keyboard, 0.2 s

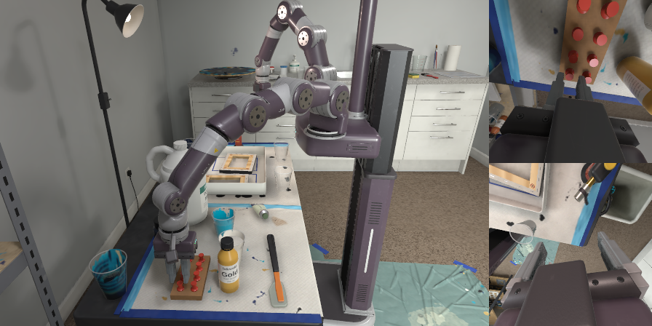R 83 408 1636, -1 100 1, -38 -1 93, 94. L -177 589 633, -1 100 0, 100 1 -6, 25. Base. Camera 648, -1 41 91, 100 2 0

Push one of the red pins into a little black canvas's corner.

L> a2 f13 s2
